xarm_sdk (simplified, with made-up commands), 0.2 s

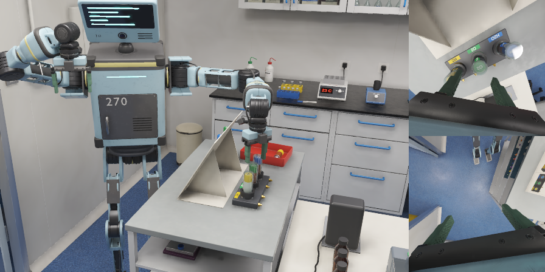R 389 -186 432, 0 0 -100, 0 100 0, 110. L 496 502 164, 0 0 -100, -37 93 0, 66. Base. Camera 1971 82 840, -92 13 -36, 14 99 1
right.set_servo_cartesian([388.6, -186.2, 431.7, 179.8, -0.1, -179.9])
right.set_gripper_position(850)
left.set_servo_cartesian([495.7, 501.8, 164.5, 179.9, -0.2, -158.2])
left.set_gripper_position(513)
base.move(0.0, 0.0, 0.0)

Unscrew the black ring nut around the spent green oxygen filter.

right.set_servo_cartesian([389.0, -186.8, 431.5, 179.8, -0.1, -179.9])
left.set_servo_cartesian([481.4, 498.9, 156.1, 179.9, -0.4, -161.5])
base.move(-0.1, -0.1, 0.0)
